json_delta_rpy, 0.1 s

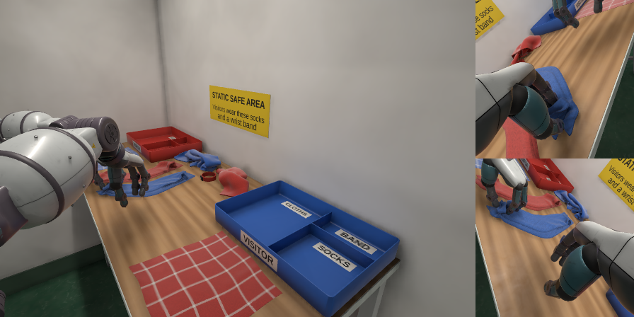R 512 -136 90, 0 0 -100, 75 66 0, 44, tips 21 26 153, 30 90 155, 6 90 154. L 486 120 23, 5 -5 -100, -80 60 -7, 22, tips 21 -33 153, 30 -74 155, 6 -76 154. Base. Camera 382 -884 477, 54 76 -36, 82 -57 1

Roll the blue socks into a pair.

{"left": {"position": {"x": 0.9, "y": -0.7, "z": -0.1}, "rotation": {"roll": 0.1, "pitch": 0.3, "yaw": 0.0}, "grip": 0.10, "thumb": {"thumb_x": 0.0, "thumb_y": -1.1, "thumb_z": 0.0}, "index": {"index_x": 0.0, "index_y": 1.3, "index_z": 0.4}, "middle": {"middle_x": 0.0, "middle_y": 1.6, "middle_z": 0.0}}}
